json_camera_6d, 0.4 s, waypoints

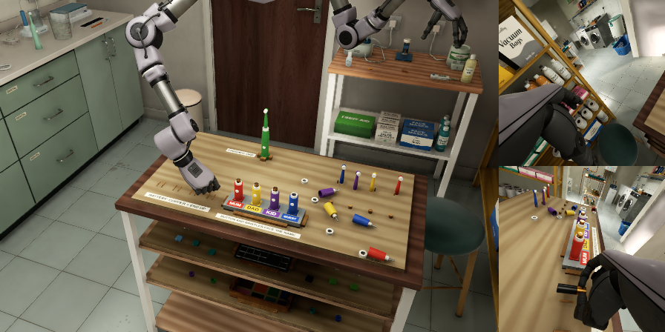R -140 75 1429, 6 58 81, 79 47 -40, 1, tips 14 33 108, 22 56 109, 5 44 64, -12 41 57, -27 39 52. L 647 -425 1451, 0 82 58, -75 -38 54, 96, tips 15 12 123, 26 -105 124, 5 -106 125, -16 -106 122, -40 -102 103. Base. Camera 953, 0 -82 -58
{"right": {"position": [-0.140, 0.075, 1.429], "rotation": [0.612, -0.665, 0.428, 0.788, 0.469, -0.398], "gripper": 0.001, "thumb": [0.014, 0.033, 0.108], "index": [0.022, 0.056, 0.109], "middle": [0.005, 0.044, 0.064], "ring": [-0.012, 0.041, 0.057], "little": [-0.027, 0.039, 0.052]}, "left": {"position": [0.647, -0.425, 1.451], "rotation": [-0.659, 0.434, -0.615, -0.752, -0.382, 0.537], "gripper": 0.096, "thumb": [0.015, 0.012, 0.123], "index": [0.026, -0.105, 0.124], "middle": [0.005, -0.106, 0.125], "ring": [-0.016, -0.106, 0.122], "little": [-0.040, -0.102, 0.103]}, "base": [0.000, 0.000, 0.000]}

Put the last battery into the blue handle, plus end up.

{"right": {"position": [-0.114, 0.037, 1.382], "rotation": [0.523, -0.551, 0.650, 0.847, 0.419, -0.327], "gripper": 0.000, "thumb": [0.017, 0.047, 0.101], "index": [0.021, 0.043, 0.101], "middle": [0.005, 0.045, 0.063], "ring": [-0.012, 0.042, 0.056], "little": [-0.028, 0.040, 0.050]}, "left": {"position": [0.647, -0.425, 1.451], "rotation": [-0.658, 0.435, -0.614, -0.753, -0.382, 0.537], "gripper": 0.096, "thumb": [0.015, 0.012, 0.123], "index": [0.026, -0.105, 0.124], "middle": [0.005, -0.106, 0.125], "ring": [-0.016, -0.106, 0.122], "little": [-0.040, -0.102, 0.103]}, "base": [0.000, 0.000, 0.000]}
